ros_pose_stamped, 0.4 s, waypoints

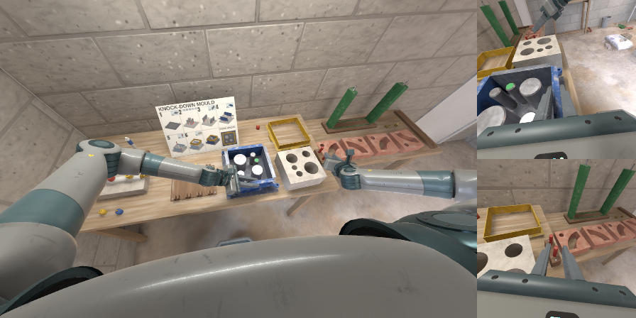R 511 -559 923, 75 -33 -58, -41 -91 0, 30. L 430 -144 895, 1 -82 -57, -100 -1 -1, 19. Base. Head -9 57. Camera 124 -13 1618, 53 -8 -84, -15 -99 0
right_pose: {position: {x: 0.5108, y: -0.5585, z: 0.9226}, orientation: {x: 0.868, y: -0.185, z: 0.450, w: 0.093}}
right_gripper: {position: 0.0296}
left_pose: {position: {x: 0.4299, y: -0.1435, z: 0.8954}, orientation: {x: 0.628, y: -0.625, z: 0.332, w: 0.324}}
left_gripper: {position: 0.0186}
base: {forward: 0.0000, left: 0.0000, turn_left: 0.000}
head: {pan: -0.152, tilt: 0.998}

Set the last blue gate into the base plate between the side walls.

right_pose: {position: {x: 0.5110, y: -0.5585, z: 0.9226}, orientation: {x: 0.869, y: -0.185, z: 0.450, w: 0.093}}
left_pose: {position: {x: 0.4295, y: -0.1426, z: 0.8974}, orientation: {x: 0.628, y: -0.625, z: 0.331, w: 0.324}}
left_gripper: {position: 0.0001}
head: {pan: -0.150, tilt: 0.997}
